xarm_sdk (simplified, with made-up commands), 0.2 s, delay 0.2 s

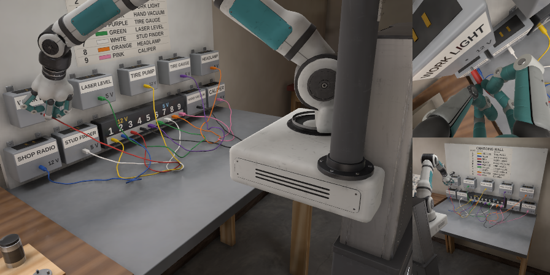R 771 272 235, 49 -1 -87, -87 1 -49, 14, tips 0 28 99, 25 -8 108, 8 1 140, -9 2 142, -25 -8 109. Base. Camera -221 740 526, 60 -71 -36, -78 -63 -5
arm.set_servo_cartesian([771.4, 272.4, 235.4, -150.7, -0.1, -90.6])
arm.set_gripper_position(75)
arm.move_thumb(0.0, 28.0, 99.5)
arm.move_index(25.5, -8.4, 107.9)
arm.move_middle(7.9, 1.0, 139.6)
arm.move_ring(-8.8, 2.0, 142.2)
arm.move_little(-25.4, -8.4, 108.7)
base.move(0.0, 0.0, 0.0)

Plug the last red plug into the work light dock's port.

arm.set_gripper_position(0)
arm.move_thumb(0.0, 27.9, 99.6)
arm.move_index(25.0, -8.0, 108.3)
arm.move_middle(-1.0, 0.3, 136.0)
arm.move_ring(0.4, 0.3, 138.3)
arm.move_little(-25.5, -8.0, 109.5)
